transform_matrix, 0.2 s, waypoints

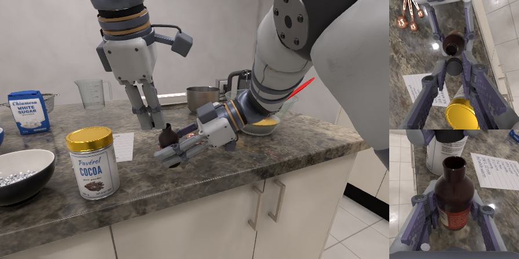R 529 -128 76, 35 80 -49, 93 -24 27, 38. L 504 -100 166, 32 -23 -92, -86 35 -38, 22. Camera 151 -36 274, 86 -36 -37, -39 -92 0
right matrix: -0.101 0.932 0.347 0.529 0.546 -0.240 0.802 -0.128 0.832 0.270 -0.485 0.076; gripper: 0.038
left matrix: -0.405 -0.856 0.322 0.504 -0.911 0.345 -0.226 -0.100 0.082 -0.385 -0.919 0.166; gripper: 0.022

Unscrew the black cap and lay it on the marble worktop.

right matrix: -0.025 0.916 0.401 0.534 0.507 -0.334 0.795 -0.170 0.861 0.223 -0.456 0.076; gripper: 0.022
left matrix: -0.523 -0.783 0.336 0.509 -0.852 0.463 -0.245 -0.112 0.036 -0.414 -0.909 0.138; gripper: 0.000
